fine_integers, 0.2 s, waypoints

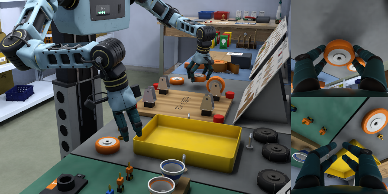R 520 -348 946, 14 19 -97, -82 57 -1, 13, tips 18 -14 131, 19 14 131, -19 14 131, -19 -14 131. L 318 395 893, -18 10 -98, -49 -87 0, 63, tips 19 39 131, 19 -40 131, -19 -38 131, -19 37 131. Base. Camera 1019 -920 1316, -58 74 -34, 79 61 -1
52041,-34836,94552,-13503,25958,1508,1253,1828,-1423,13101,1857,1450,13114,-1857,1363,13084,-1857,-1357,13089,31798,39538,89250,-29686,7829,3088,6340,1880,3924,13094,1857,-4035,13112,-1857,-3825,13122,-1857,3749,13123,0,0,0

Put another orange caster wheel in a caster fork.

52036,-34829,94561,-13498,25949,1520,1257,1824,-1489,13090,1857,1470,13107,-1857,1397,13095,-1857,-1448,13101,31835,39469,89500,-29699,7832,3135,4873,1844,2665,13016,1857,-2059,12927,-1857,-2122,12948,-1857,2149,12944,-7,-14,-2
